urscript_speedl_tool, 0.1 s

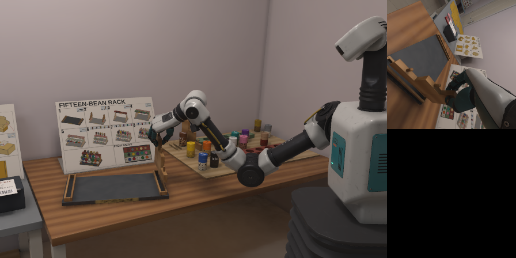R -111 447 1329, -17 86 48, -96 -4 -28, 9, tips 15 34 124, 23 57 126, 6 57 125, -10 43 56, -22 42 51. Base. Camera 612, 1 28 96, 100 -4 0

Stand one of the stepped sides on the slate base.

speedl(in_tool([0.030, -0.005, 0.000, -0.13, -0.26, 0.10]), a=5)
rq_move(255)
set_thumb([0.000, 0.000, 0.000])
set_index([0.000, 0.000, 0.000])
set_middle([0.000, 0.000, 0.000])
set_ring([0.000, 0.000, 0.000])
set_little([0.000, 0.000, 0.000])
set_base([0.000, 0.000, 0.00])
